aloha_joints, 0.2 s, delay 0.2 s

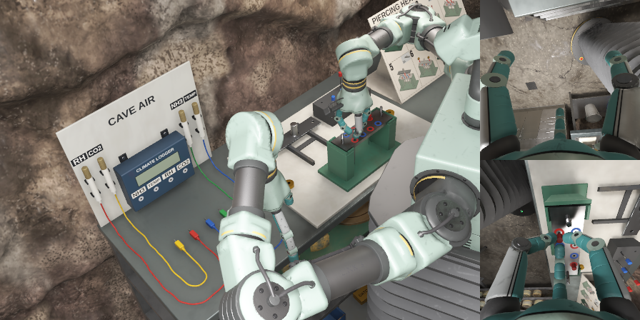R joints 80 52 -74 134 -132 124 -88, 359 -222 167, 0 0 -100, 59 -81 0, 12, tips 0 -14 146, 12 7 146, -13 7 147. L joints 122 64 -86 127 -109 135 -73, 324 300 346, 0 0 -100, 0 -100 0, 142, tips 0 82 147, 71 -41 147, -71 -41 147. Torso joints 427. Base. Camera -70 863 1159, 45 -59 -67, -86 -50 -14
[2.123, 1.123, -1.509, 2.220, -1.906, 2.356, -1.266, 1.00, 0.000, 0.082, 0.147, 0.071, -0.041, 0.147, -0.071, -0.041, 0.147, 1.396, 0.914, -1.299, 2.344, -2.310, 2.167, -1.542, 0.09, 0.000, -0.014, 0.146, 0.012, 0.007, 0.146, -0.013, 0.007, 0.147, 0.427, 0.000, 0.000, 0.000]

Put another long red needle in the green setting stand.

[2.123, 1.123, -1.509, 2.220, -1.906, 2.356, -1.265, 1.00, 0.000, 0.082, 0.147, 0.071, -0.041, 0.147, -0.071, -0.041, 0.147, 1.476, 1.067, -1.297, 2.146, -2.275, 2.191, -1.627, 0.15, 0.000, -0.018, 0.146, 0.016, 0.010, 0.146, -0.017, 0.009, 0.146, 0.428, 0.000, 0.000, 0.000]
